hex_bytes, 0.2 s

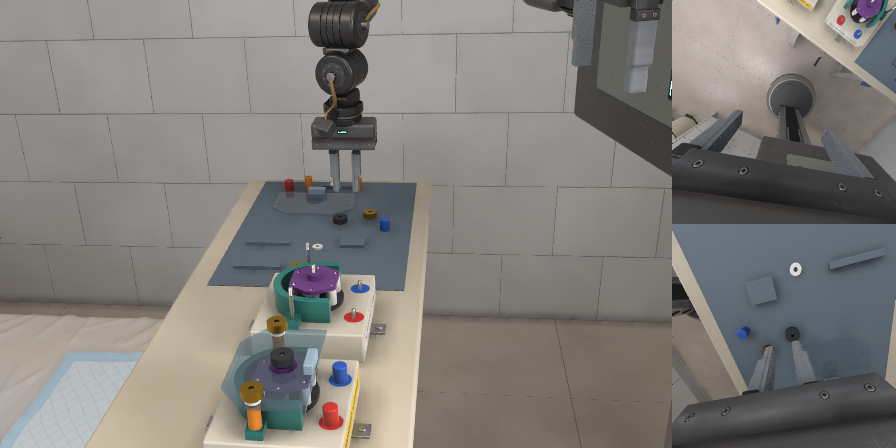R -5 542 1346, 0 100 0, -99 0 14, 24. L 283 220 853, 0 100 0, -18 0 98, 110. Base. Camera 623, -2 42 91, 100 4 0

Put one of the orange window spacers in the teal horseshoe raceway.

5947FE865800800800C8B7FF8047FF800800800000800800800
